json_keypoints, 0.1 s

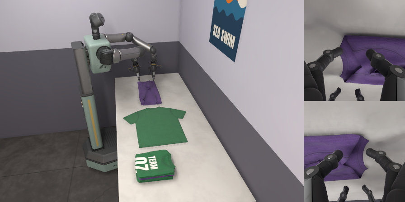R 465 144 859, 15 -4 -99, 24 97 0, 43, tips 0 -31 145, 23 103 129, 0 29 147, -23 102 129. L 615 98 862, -4 1 -100, -25 -97 0, 43, tips 0 31 145, 23 -103 129, 0 -29 147, -23 -102 129. Base. Camera -238 -1886 1939, 33 78 -54, 92 -40 -1
{"right": {"points": [446.9, 148.2, 978.0, 457.4, 113.5, 859.4, 472.7, 174.2, 859.6], "thumb": [0.0, -30.8, 144.9], "index": [23.0, 103.1, 128.7], "middle": [0.0, 29.5, 147.0], "ring": [-23.0, 102.4, 129.0]}, "left": {"points": [620.6, 96.6, 981.9, 607.6, 67.2, 862.1, 623.0, 127.9, 861.9], "thumb": [0.0, 31.3, 145.0], "index": [23.0, -102.5, 129.3], "middle": [0.0, -29.1, 147.0], "ring": [-23.0, -102.2, 129.4]}, "base": [0.0, 0.0, 0.000]}

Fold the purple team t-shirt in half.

{"right": {"points": [450.0, 145.4, 968.2, 459.1, 110.8, 849.5, 475.1, 171.7, 849.6], "thumb": [0.0, -31.1, 144.9], "index": [23.0, 103.1, 128.8], "middle": [0.0, 29.7, 146.9], "ring": [-23.0, 102.1, 129.1]}, "left": {"points": [623.3, 94.8, 970.8, 610.3, 65.0, 851.1, 625.8, 126.1, 850.8], "thumb": [0.0, 31.6, 145.0], "index": [23.0, -102.7, 128.9], "middle": [0.0, -29.2, 147.0], "ring": [-23.0, -102.1, 129.4]}}
